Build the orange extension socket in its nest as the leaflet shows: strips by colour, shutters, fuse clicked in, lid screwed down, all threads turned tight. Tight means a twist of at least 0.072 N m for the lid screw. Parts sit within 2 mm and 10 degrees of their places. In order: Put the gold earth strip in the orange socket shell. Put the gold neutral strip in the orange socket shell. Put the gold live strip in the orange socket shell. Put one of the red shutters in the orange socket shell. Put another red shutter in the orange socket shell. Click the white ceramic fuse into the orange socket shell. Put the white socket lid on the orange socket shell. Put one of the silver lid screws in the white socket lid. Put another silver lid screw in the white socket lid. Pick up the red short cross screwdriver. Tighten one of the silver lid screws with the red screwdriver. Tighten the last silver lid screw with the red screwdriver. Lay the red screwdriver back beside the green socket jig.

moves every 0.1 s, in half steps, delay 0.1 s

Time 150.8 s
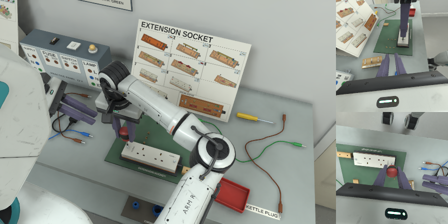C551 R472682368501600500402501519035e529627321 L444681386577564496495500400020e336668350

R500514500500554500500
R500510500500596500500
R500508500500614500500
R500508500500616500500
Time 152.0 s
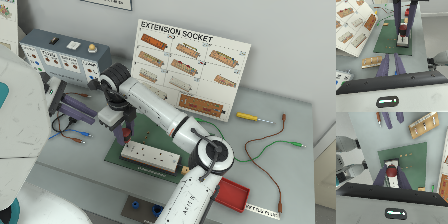C551 R472683369500600500576500565035e529630321 L444681386577564496495500400020e336668350

R500508500501616502500
R500508500501618502500
R500508500500618500500
R498508501500618500500
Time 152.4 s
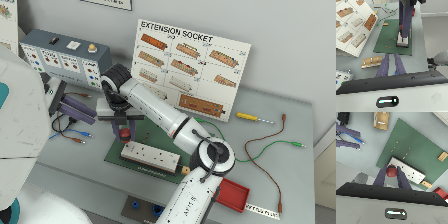C551 R473683369500600500599501483035e529630321 L444681386577564496495500400020e336668350

R500508500500616500500e503488498 Le500498500
R500508500501616502500e506482498
R500508500501618502500e502496499
R498508501500618500500
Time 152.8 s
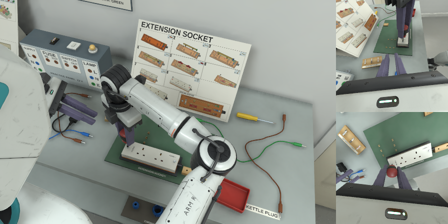C551 R473683368500600501550501413035e530628321 L444681386577564496495500400020e336669350

R498508501500618500500
R500508500500608500500
R501508502501568502500
hold
